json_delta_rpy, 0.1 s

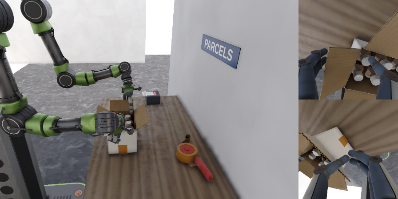R 469 -159 169, 0 42 -91, -50 -79 -36, 0, tips 0 -6 141, 12 8 144, -12 9 144. L 531 170 158, 0 0 -100, 21 -98 0, 100, tips 0 59 146, 12 -58 147, -12 -58 147. Base. Camera 506 -950 744, 12 89 -43, 99 -12 3

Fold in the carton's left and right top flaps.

{"right": {"position": {"x": -0.1, "y": 15.7, "z": 5.4}, "grip": 0.10, "thumb": {"thumb_x": 0.0, "thumb_y": -1.0, "thumb_z": 0.1}}, "left": {"position": {"x": 0.1, "y": -10.3, "z": 8.9}, "grip": 0.80}}
